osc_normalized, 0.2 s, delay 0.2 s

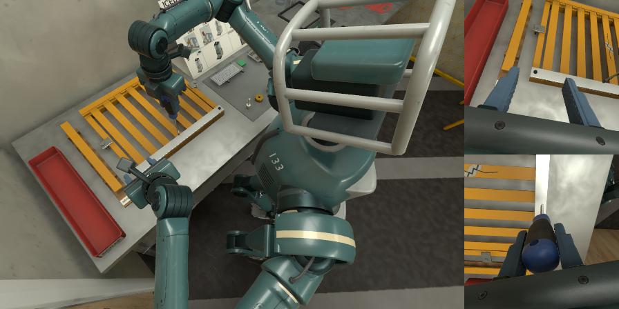R 413 -119 220, -1 -2 -100, -92 38 0, 33. L 448 78 197, 63 -50 -60, -62 -79 0, 56. Base. Camera 213 295 743, 1 -47 -88, -99 -11 4

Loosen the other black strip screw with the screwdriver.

[-0.129, -0.157, 0.005, 0.002, -0.010, -0.651, 1.00, 0.000, 0.000, 0.000, 0.000, 0.000, 0.000, -0.03, 0.000, 0.000, 0.000]
